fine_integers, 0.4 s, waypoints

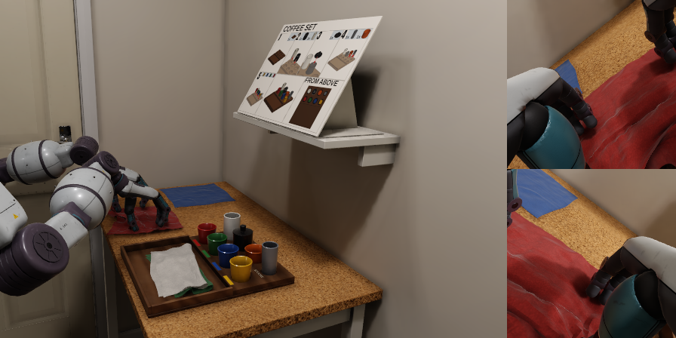R 643 5 26, 12 -1 -99, 99 -6 12, 59, tips 21 17 154, 30 96 155, 6 96 154. L 650 189 32, 14 -1 -99, -96 23 -14, 64, tips 23 -11 154, 30 -96 155, 6 -96 155. Base. Camera 190 -1264 570, 55 80 -26, 83 -56 4
64308,534,2634,22208,20851,1240,5883,2088,1674,15394,2997,9596,15455,609,9596,15422,64978,18914,3243,-18783,23820,-1537,6444,2271,-1135,15383,3027,-9614,15462,580,-9624,15460,0,0,0

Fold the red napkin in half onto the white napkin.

64343,442,2185,22162,20792,1297,5685,2192,1919,15309,2992,9593,15452,613,9605,15417,66387,18597,2971,-18781,23813,-1550,5649,2158,-1966,15357,3022,-9570,15466,585,-9567,15459,14,12,0
